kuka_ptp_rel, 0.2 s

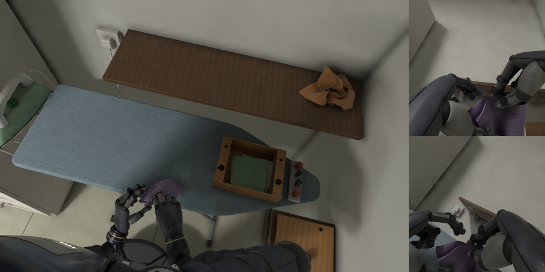R joints 39 50 -124 110 -91 -79 134, 332 -110 960, 70 47 -54, 49 24 84, 0, tips 15 34 125, 24 49 125, 7 49 126, -10 43 56, -22 42 51. L joints -12 -1 -50 60 26 77 2, 333 -73 934, 83 -56 -3, -31 -41 -86, 57, tips 15 -11 124, 24 -83 125, 7 -83 125, -10 -40 66, -21 -39 60. Torso joints 868. Base. Camera 120 -253 1833, 47 5 -88, 22 -97 7

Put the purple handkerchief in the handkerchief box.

L: PTP_REL {A1 0.15, A2 0.17, A3 0.19, A4 0.51, A5 0.09, A6 -0.55, A7 0.02}
L: GRIP(57.1)
